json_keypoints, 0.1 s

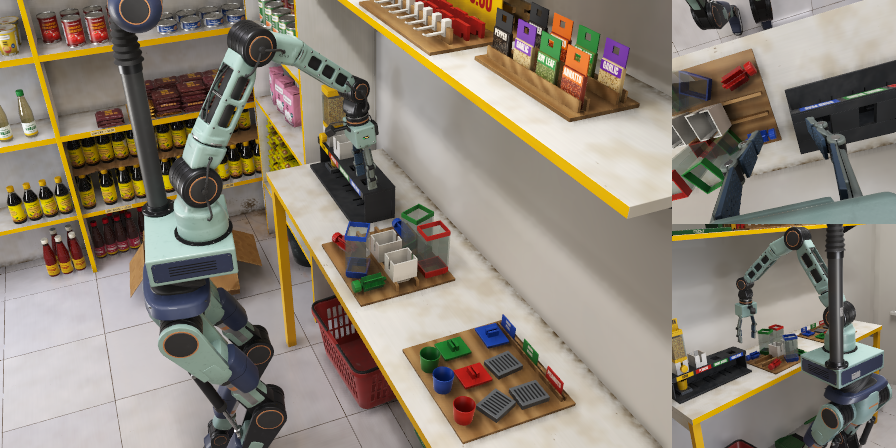R 511 175 182, 12 2 -99, -13 99 0, 76. Base. Camera 46 -1568 1226, 17 81 -56, 97 -23 -3
{"arm": {"points": [496.6, 172.7, 301.6, 517.2, 127.1, 182.4, 504.3, 222.3, 182.5]}, "base": [0.0, 0.0, 0.000]}

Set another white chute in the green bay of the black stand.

{"arm": {"points": [501.8, 121.9, 293.0, 518.7, 76.1, 173.3, 505.8, 171.2, 173.6]}}
